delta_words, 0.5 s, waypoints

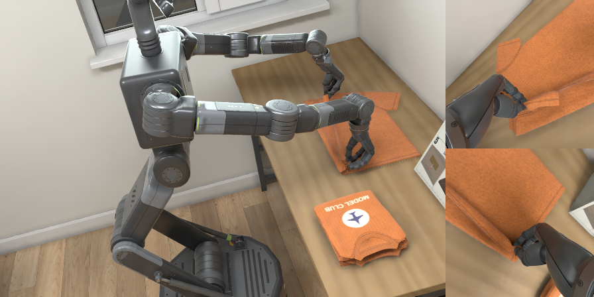R 211 1140 1368, -61 79 -11, 77 62 14, 0, tips 18 49 121, 24 60 126, 4 53 124, -12 51 122, -28 52 109. L 204 1091 1721, -37 93 -6, -91 -37 -16, 0, tips 15 -40 124, 22 -50 126, 8 -50 126, -12 -47 122, -28 -49 109. Base. Camera 1174, -11 59 80, 98 19 0

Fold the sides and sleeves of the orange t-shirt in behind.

R right 0t501524486i495478491m501493496r500501500l500501500 L left 62 up 39 near 10 tipaway 1 tipright 8t505464481i496522489m498511494r500499500l500499500
